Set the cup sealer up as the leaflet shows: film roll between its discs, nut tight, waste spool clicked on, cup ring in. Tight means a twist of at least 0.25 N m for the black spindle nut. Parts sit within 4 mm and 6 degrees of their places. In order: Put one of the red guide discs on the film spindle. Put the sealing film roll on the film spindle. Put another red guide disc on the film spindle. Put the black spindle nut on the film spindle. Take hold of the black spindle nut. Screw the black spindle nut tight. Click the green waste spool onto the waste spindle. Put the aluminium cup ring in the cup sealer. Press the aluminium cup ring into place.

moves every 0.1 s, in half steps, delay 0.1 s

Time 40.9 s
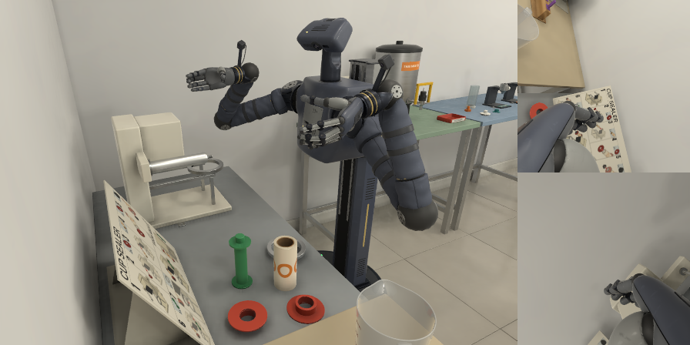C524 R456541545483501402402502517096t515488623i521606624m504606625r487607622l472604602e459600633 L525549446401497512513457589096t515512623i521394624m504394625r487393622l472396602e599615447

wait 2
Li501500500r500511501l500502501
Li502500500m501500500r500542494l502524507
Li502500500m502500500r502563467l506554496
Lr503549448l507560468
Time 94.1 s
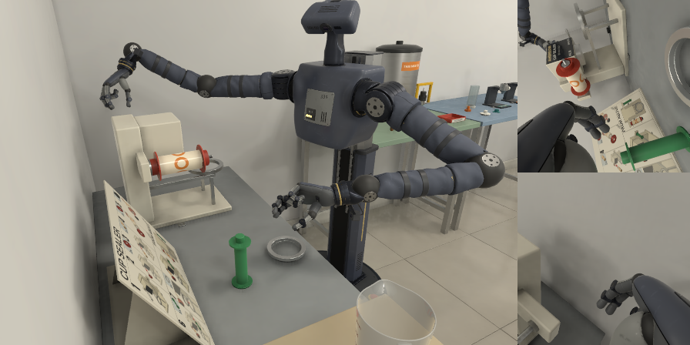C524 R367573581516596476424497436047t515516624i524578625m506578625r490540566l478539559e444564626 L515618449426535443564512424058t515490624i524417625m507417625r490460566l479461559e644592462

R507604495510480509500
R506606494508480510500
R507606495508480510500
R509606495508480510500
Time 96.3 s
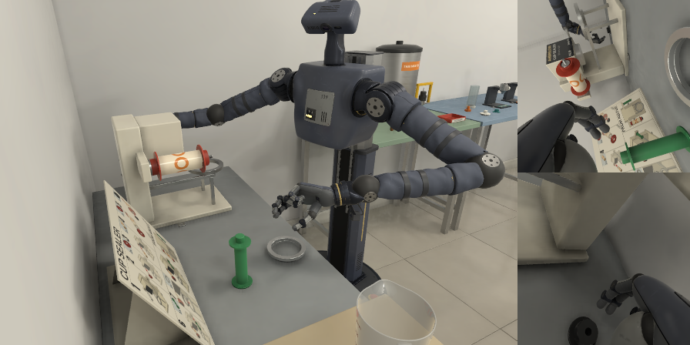C524 R371645579500600500461500408047t515516624i524578625m506578625r490540566l478539559e452594627 L515618449426535443564512424058t515490624i524417625m507417625r490460566l479461559e644592462

R502532499500500500500
R503524501
R501512502
R500504500
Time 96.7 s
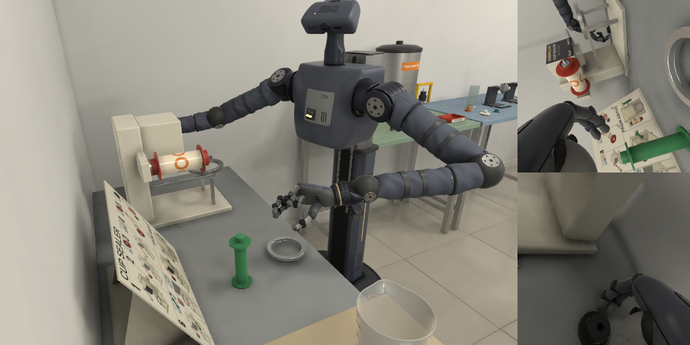C524 R371652579500600500462500408047t515516624i524578625m506578625r490540566l478539559e452595624 L515618449426535443564512424058t515490624i524417625m507417625r490460566l479461559e644592462

hold
Rt500504500i500496500m500496500
R500500500t500505500i500495500
Rt500505500i500495500m500496500
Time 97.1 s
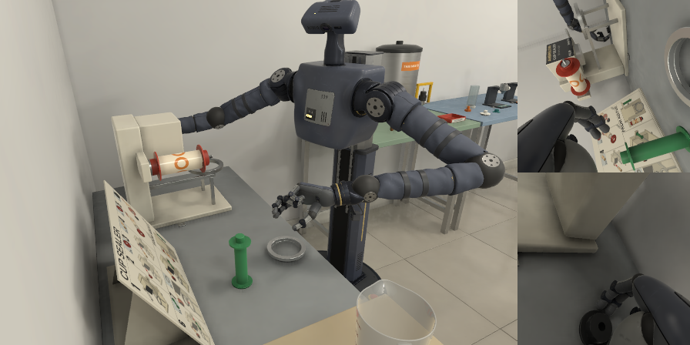C524 R371653579500600500462500408043t515518624i524576625m506576625r490540566l478539559e452596624 L515618449426535443564512424058t515490624i524417625m507417625r490460566l479461559e644592462

Rt500504500i500495500m500496500
Rt500504500i500495500m500496500
Rt500504500i500495500m500496500
Rt500504500i500495500m500496500
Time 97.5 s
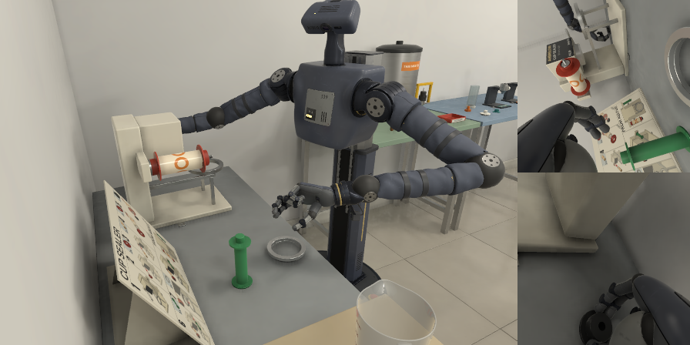C524 R371653579500600500462500408033t515522625i524569626m506571625r490540566l478539559e452596624 L515618449426535443564512424058t515490624i524417625m507417625r490460566l479461559e644592462

Rt500499500i499500500m500496501
Rt500505499i499497499m500499500
Rt501514497i499494498m500496498r500501498l501500498
Rt501516496i499493498m500495497r500500497
Rr500500497l501500497
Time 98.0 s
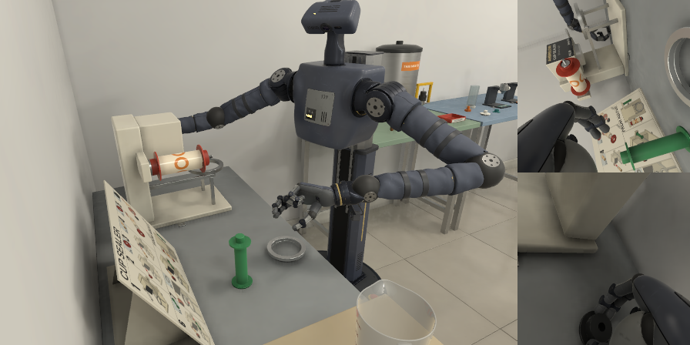C524 R371653579500600500462500408030t515523624i524567625m506569625r490540565l479539559e452596624 L515618449426535443564512424058t515490624i524417625m507417625r490460566l479461559e644592462

Rt501514497i499492499m500494498r500500497
Rm500493498r500500497l500500498
Ri499492498r500500497l500500498
hold
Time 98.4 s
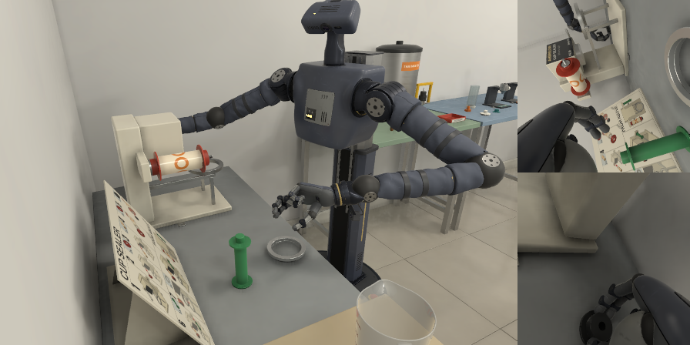C524 R371653579500600500462500408029t515524624i524567626m506569625r490540561l479540555e452596624 L515618449426535443564512424058t515490624i524417625m507417625r490460566l479461559e644592462

Rt501515496r500500497l500501498
Rt501516496l500501498
R500496500r499501498l500501498
R500490500i499492498
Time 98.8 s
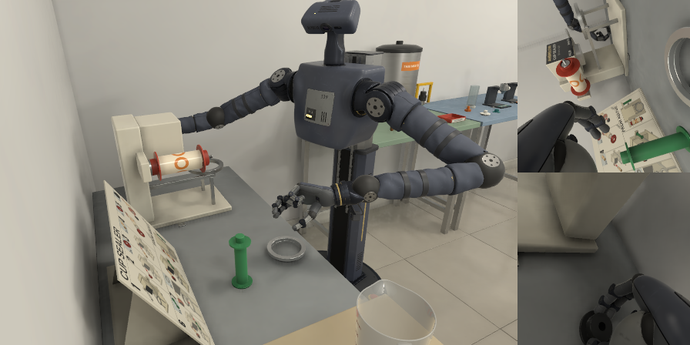C524 R371653579500600500462500408028t515524624i524567625m507569625r491540558l479540553e452596624 L515618449426535443564512424058t515490624i524417625m507417625r490460566l479461559e644592462

R503480501m499493498r500501499l500501499e499490515
R508470504503498501500e501488525
R520462508505494502500e505490538
R534458513507490502500t502516496r499501499
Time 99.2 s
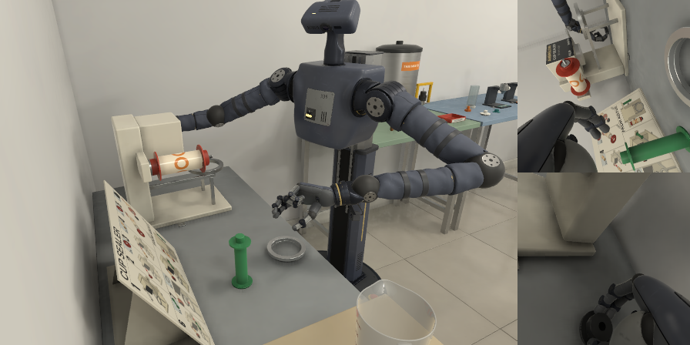C524 R372649579500600501462501408028t515524624i524567625m506569625r490541557l478541551e453594627 L515618449426535443564512424058t515490624i524417625m507417625r490460566l479461559e644592462

R554458519512486504500t502517496i499491498
R570460524517482505500t502519495m500491497r500502499
R582464526519478506500t502520495i498490498
R585468529522476507500i498490497
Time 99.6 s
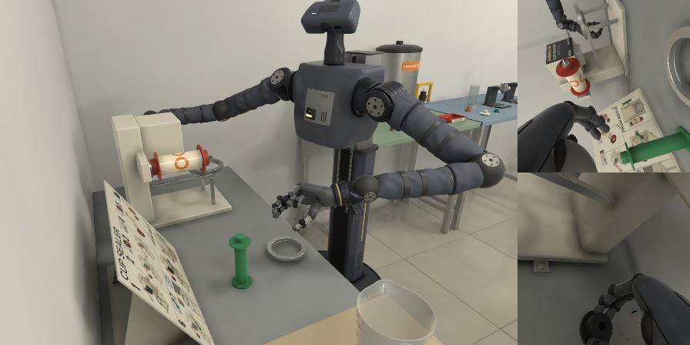C524 R383640583496599510471509405028t515525624i524567625m506568625r490542556l478542551e457591642 L515618449426535443564512424058t515490624i524417625m507417625r490460566l479461559e644592462

R584474525524474506500
R578480523525474506500
R571488519525476506500
R566490517526476508500
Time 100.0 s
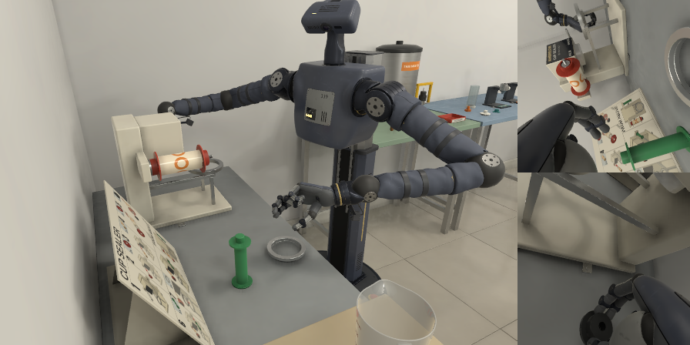C524 R400634589486596526489525404028t515525624i524567625m506568625r490543556l478542551e462582656 L515618449426535443564512424058t515490624i524417625m507417625r490460566l479461559e644592462

R566490517526476508500
R567488516525476506500
R572482517524474506500
R577476519522474509500
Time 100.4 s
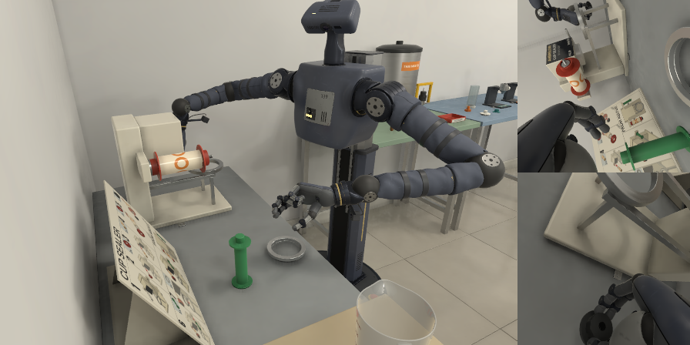C524 R413632593476589539502541409028t515525624i524567625m506568625r490543556l478542551e465574662 L515618449426535443564512424058t515490624i524417625m507417625r490460566l479461559e644592462

R581470519520472508500
R583468519517472507500
R572470517515478505500
R557476511512482504500
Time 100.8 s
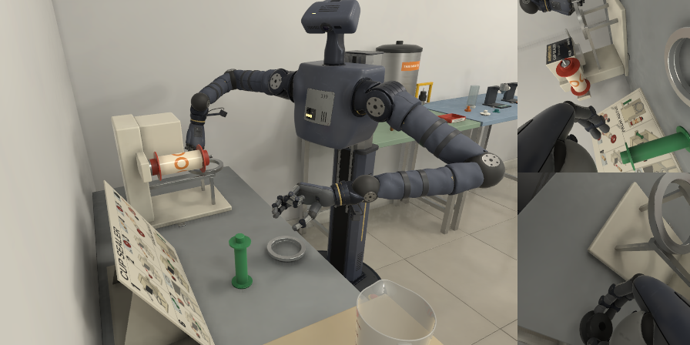C524 R432625598459579546519557420028t515525624i524567625m506568625r490543556l478542551e468560668 L515618449426535443564512424058t515490624i524417625m507417625r490460566l479461559e644592462

R539482507507488502500
R521490505504492501500
R510496503
hold
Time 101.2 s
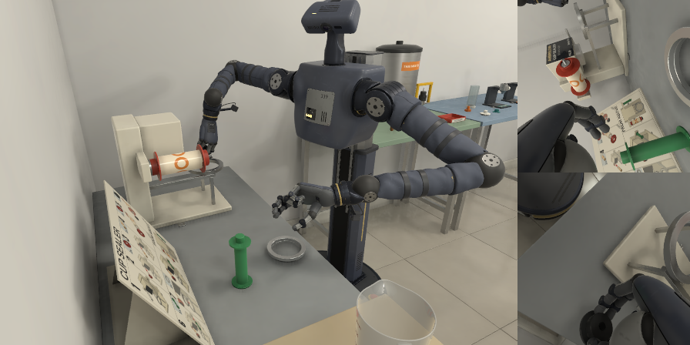C524 R441621600452574547525562426028t515525624i524567625m506568625r490543556l478542551e471552669 L515618449426535443564512424058t515490624i524417625m507417625r490460566l479461559e644592462

hold
hold
R500494500 L500496500
R500484500e500490500 L500484500e501490502
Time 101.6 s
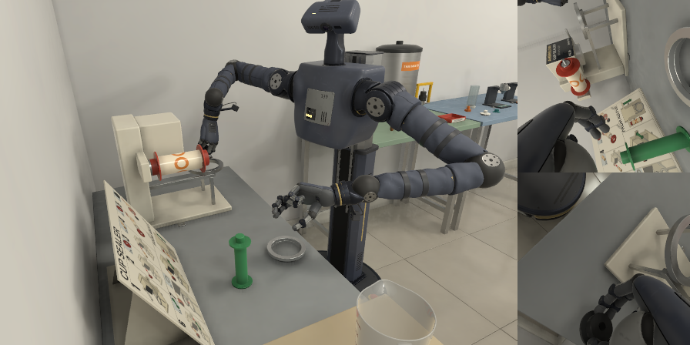C524 R441621600452575547526562426028t515525624i524567625m506568625r490543556l478542551e471552669 L515618449426535443564512424058t515490624i524417625m507417625r490460566l479461559e644592462

R500468500e500474500 L500468500e501472502
R500456500e500460500 L501456502e501460502
R500448500e500454500 L501448502e501458502
R500450500e500454500 L500450500e501458502
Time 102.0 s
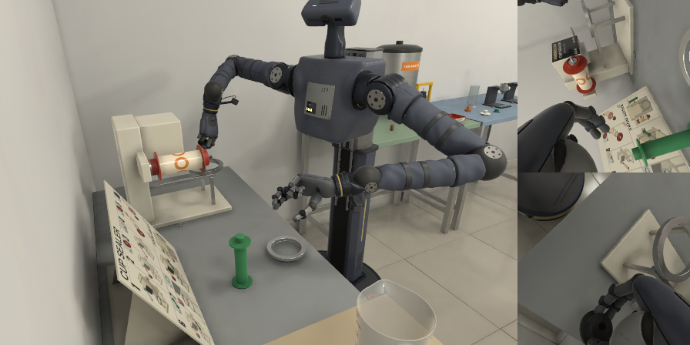C524 R441614600452575547525562426028t515525624i524567625m506568625r490543556l478542551e471547669 L515612449426535443564512424058t515490624i524417625m507417625r490460566l479461559e644587462

R500454500e500456500 L500454500e500456500
R500458500e500456500 L500458500e500456500
R500458500e500456500 L500458500e500456500
R500462500e500458500 L500464500e500456500
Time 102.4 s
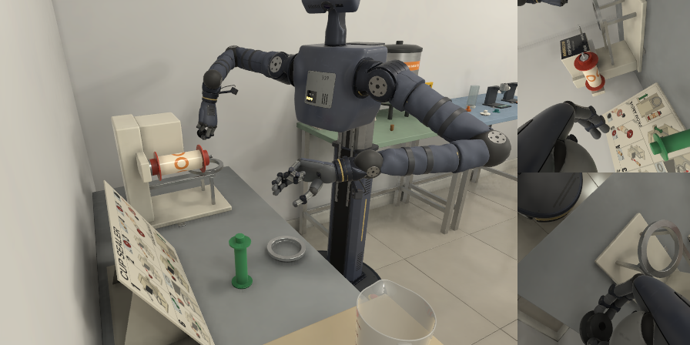C524 R441603600452575547525562426028t515525624i524567625m506568625r490543556l478542551e471536669 L515600449426535443564512424058t515490624i524417625m507417625r490460566l479461559e644577462

R500476500e497468499 L500476500e499464498
Re497486499
Re500500500 Le500498500
hold
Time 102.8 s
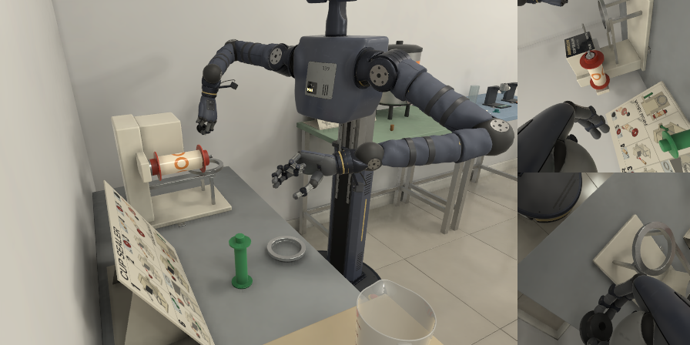C524 R441598600453575547526562426028t515525624i524567625m506568625r490543556l478542551e471530669 L515596449426535443564512424058t515490624i524417625m507417625r490460566l479461559e644570462

hold
hold
B499500502
B496500511
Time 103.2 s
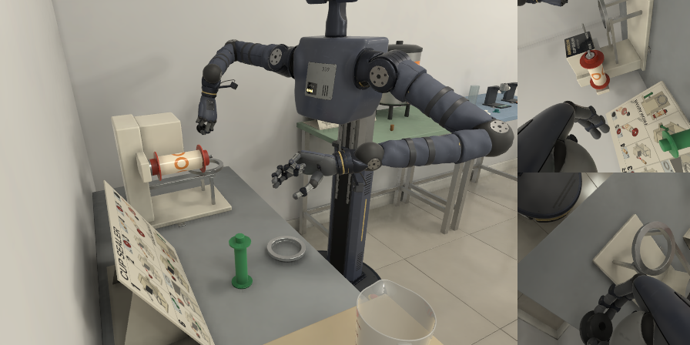C524 R441598600452575547525562426028t515525624i524567625m506568625r490543556l478542551e471530669 L515596449426535443564512424058t515490624i524417625m507417625r490460566l479461559e644571462

B492500524
L504498501 B487500538
L506498500 B482499550
R504498499 B478499560
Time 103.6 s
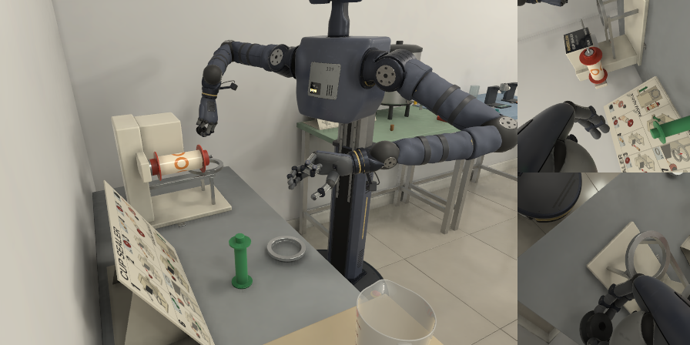C524 R442599594450575544530562428028t515525624i524567625m506568625r490543556l478542551e467530665 L525596447430535438569512428058t515490624i524417625m507417625r490460566l479461559e654570469

B476499567
B474498571
B473498575
R500498500 L503500501 B474498573
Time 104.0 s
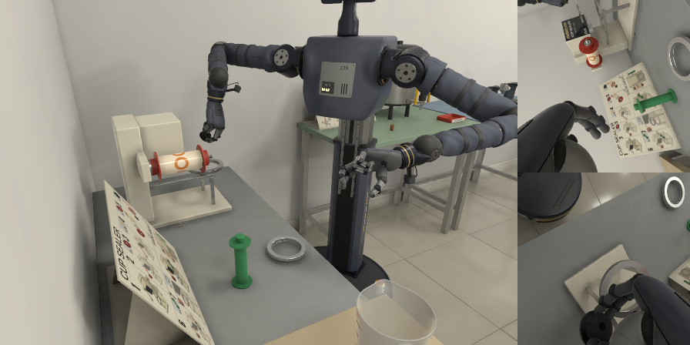C524 R448598574442575533544562435028t515525624i524567625m506568625r490543556l478542551e459531649 L559596448443535426581512443058t515490624i524417625m507417625r490460566l479461559e680570494

B475498568
B477498562
B480499553
L497498499 B484499542
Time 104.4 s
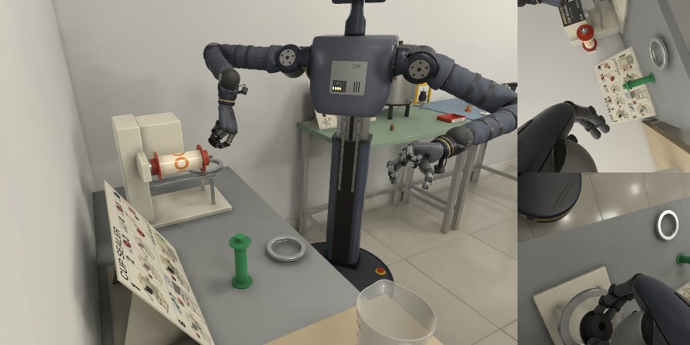C524 R460598554436574518558563447028t515525624i524567625m506568625r490543556l478542551e453531631 L598596457462535414592512464058t515490624i524417625m507417625r490460566l479461559e703569526

R498502501 B489499531
L497500497 B494500518
R498500501 L495502498
hold
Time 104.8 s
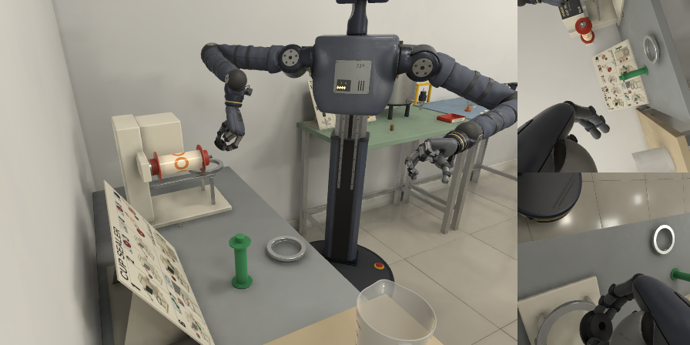C524 R466598548435574513561563452028t515525624i524567625m506568625r490543556l478542551e452531622 L610596462469535412595512471058t515490624i524417625m507417625r490460566l479461559e711569543

hold
R500500500
hold
hold
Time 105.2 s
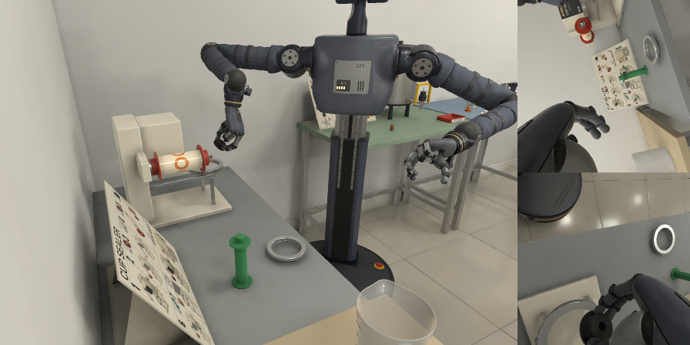C524 R465598548435575513562562452028t515525624i524567625m506568625r490543556l478542551e452530622 L609596462469535412595512471058t515490624i524417625m507417625r490460566l479461559e710571543

hold
R499500496499498503500
R498502494499496504500
R498502488498492507500
R498504482496486512500
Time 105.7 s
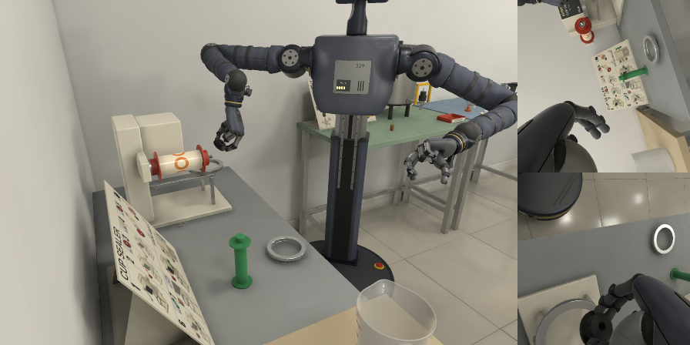C524 R465598547433574512561563453028t515525624i524567625m506568625r490543556l478542551e452531622 L609596462469535412595512471058t515490624i524417625m507417625r490460566l479461559e710571543

R496506476493482517500
R494508472494480519500
R495508468493476522500
R495508463494474524500t503520495i498489497
